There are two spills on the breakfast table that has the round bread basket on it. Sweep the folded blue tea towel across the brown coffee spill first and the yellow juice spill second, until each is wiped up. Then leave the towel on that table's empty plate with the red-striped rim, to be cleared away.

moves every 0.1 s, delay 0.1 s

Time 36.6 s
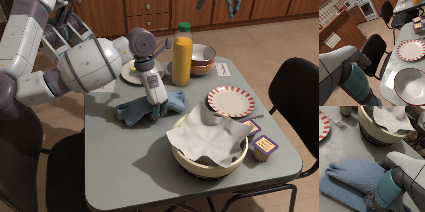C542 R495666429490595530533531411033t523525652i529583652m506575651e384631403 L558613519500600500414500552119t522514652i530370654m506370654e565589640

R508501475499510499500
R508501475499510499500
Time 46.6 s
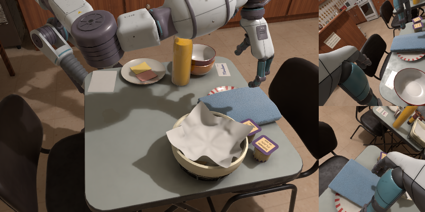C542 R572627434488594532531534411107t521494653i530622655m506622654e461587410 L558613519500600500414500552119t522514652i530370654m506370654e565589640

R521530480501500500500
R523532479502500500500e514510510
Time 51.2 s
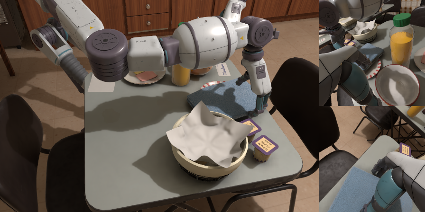C542 R579659435488593535531537412106t521494653i530621654m506620654e464603415 L560638495475597507511495599119t522514652i530370654m506370654e566608626

L497515491503517504500
Rm500501500 L496515491503517503500
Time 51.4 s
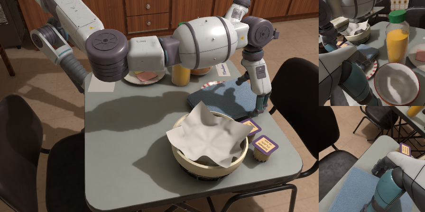C542 R579659435488593535531537412107t521494653i530621654m506621655e464603415 L560641494474596512523495597119t522514652i530370654m506370654e566610621

L495515492504517503500
L495516492504517503500
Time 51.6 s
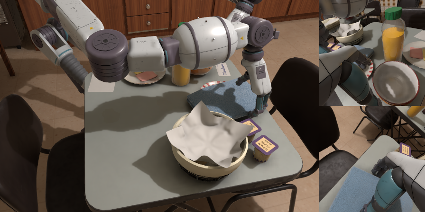C542 R579659435488593535531537412107t521494653i530621654m506621655e464603415 L559644492473595517535493594119t522514652i530370654m506370654e567611615

L495516492504517502500
L494518491504517502500
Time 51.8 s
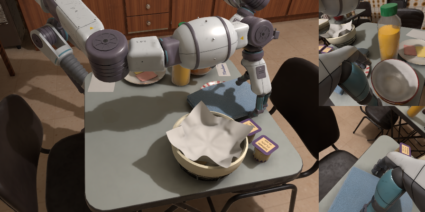C542 R579659435488593535531537412107t521494653i530621654m506622655e464603415 L558647491473594522546492589119t522514652i530370654m506370654e567612609

L493518491504516502500
L493518491504514502500
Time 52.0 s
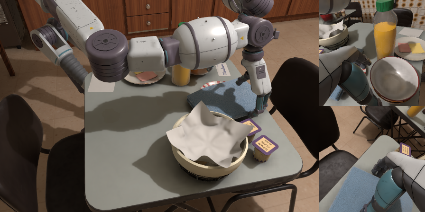C542 R579659435488593535531537412107t521494653i530621654m506622655e464603415 L557651490475593528556491582119t522514652i530370654m506370654e567614602

L495516492503512501500e498501475
L496513494502509500500
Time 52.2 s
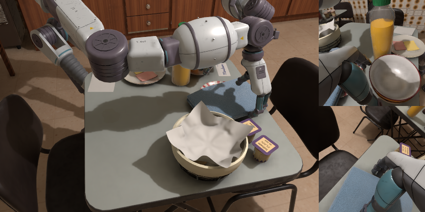C542 R579659435488593535531537412107t521494653i530621654m506622655e464603415 L556655488476591533565490576119t522514652i530370654m506370654e566615596

L497510497501506500500
L498506499501503500500
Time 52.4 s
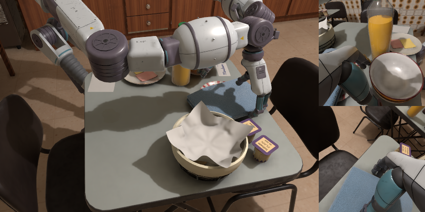C542 R579659435488593535531537412107t521494653i530621654m506622655e464603415 L555657487478591536570489571119t522514652i530370654m506370654e566615592

hold
hold
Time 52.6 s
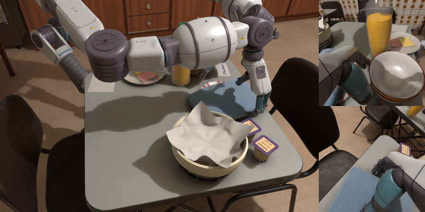C542 R579659435488593535530537412107t521494653i530621654m506622655e464603415 L554659487479591537572489569119t522514652i530370654m506370654e566616590

hold
L500501500
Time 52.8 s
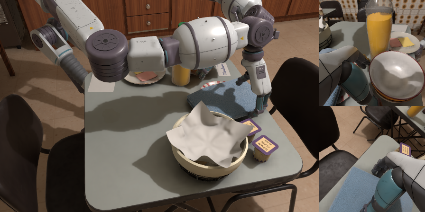C542 R579659435488593535530537412107t521494653i530621654m506622655e464603415 L554659487479590537572488569119t522514652i530370654m506370654e566616590

L500503499500501500500
L500506499500502500500
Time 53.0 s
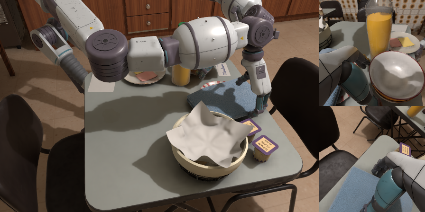C542 R579659435488593535531537412107t521494653i530621654m506622655e464603415 L554659487479591537572488569119t522514652i530370654m506370654e566616590

L499507499500502499500
L499506499500502499500
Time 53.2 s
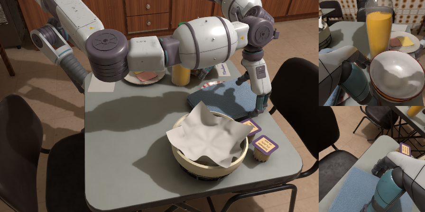C542 R579659435488593535531537412107t521494653i530621654m506622655e464603415 L554660486480591537573488568119t522514652i530370654m506370654e566616589

L499505499
L500506499500502500500
